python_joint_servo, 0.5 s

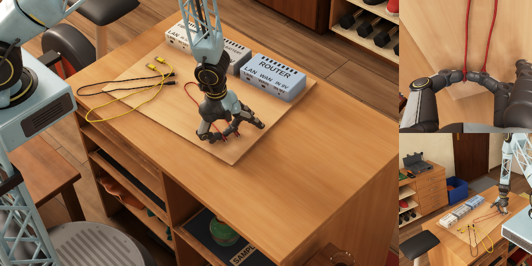R joints 27 54 -1 120 32 3 -44, 535 -241 22, 5 -1 -100, 96 -27 6, 4, tips 0 -16 158, 30 113 166, 0 11 160, -30 113 166. Torso joints 635. Camera -302 -1198 1380, 43 54 -72, 73 -68 -8
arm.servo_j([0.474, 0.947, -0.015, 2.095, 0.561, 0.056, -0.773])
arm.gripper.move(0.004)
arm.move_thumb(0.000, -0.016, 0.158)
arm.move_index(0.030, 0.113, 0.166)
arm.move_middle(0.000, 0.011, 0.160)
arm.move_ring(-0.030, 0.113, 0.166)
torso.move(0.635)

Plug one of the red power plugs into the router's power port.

arm.servo_j([0.572, 0.885, 0.083, 2.086, 0.353, 0.074, -0.983])
arm.gripper.move(0.000)
arm.move_thumb(0.000, -0.007, 0.153)
arm.move_index(0.030, 0.108, 0.169)
arm.move_middle(0.000, -0.004, 0.151)
arm.move_ring(-0.030, 0.108, 0.169)
